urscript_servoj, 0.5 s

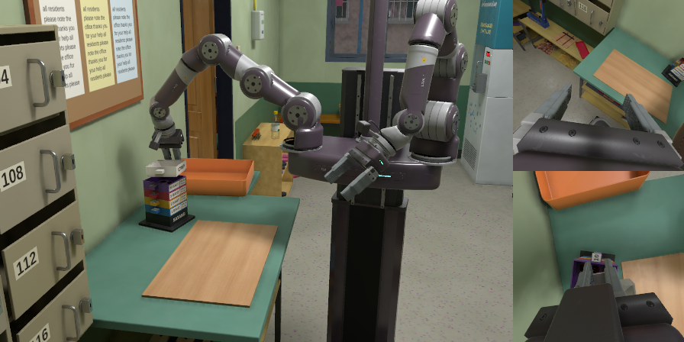R joints 86 58 -15 97 147 -44 -73, 10 -666 1014, -38 -3 -93, -20 98 5, 24. L joints -17 -11 42 131 -57 -36 -153, 336 -14 1110, 39 -64 -66, -82 -57 8, 94. Torso joints 807. Base. Camera 1483 212 1515, -89 -34 -30, -36 93 0
servoj([1.4988, 1.0084, -0.2564, 1.6907, 2.5696, -0.7764, -1.2808]) # right
rq_move(190) # right
servoj([-0.2971, -0.1972, 0.7360, 2.2823, -1.0002, -0.6343, -2.6754]) # left
rq_move(0) # left
set_torso([0.807])
set_base([0.000, 0.000, 0.0000])

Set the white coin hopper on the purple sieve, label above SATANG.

servoj([1.5684, 1.1005, -0.2700, 1.5285, 2.6602, -0.9255, -1.1730]) # right
rq_move(255) # right
servoj([-0.2960, -0.1975, 0.7363, 2.2826, -1.0002, -0.6345, -2.6761]) # left
